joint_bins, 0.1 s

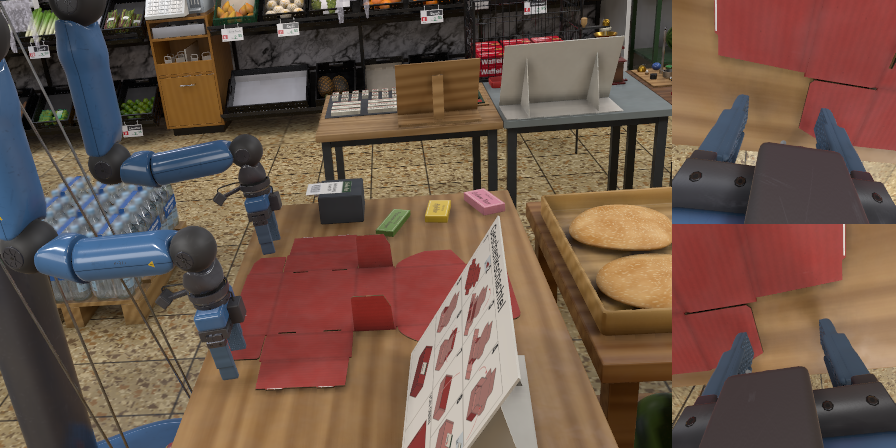R joints 13 -7 105 5 -92 -13, 410 -272 830, 12 6 -99, 0 -100 -6, 70. L joints -2 -8 106 3 -91 2, 412 190 831, 13 -6 -99, -1 -100 6, 70. Torso joints 743. Base. Camera 722 -1316 1538, -9 91 -41, 99 6 -10

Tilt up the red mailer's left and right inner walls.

115 126 128 127 131 140 191 115 129 125 126 131 141 191 128 128 128 128
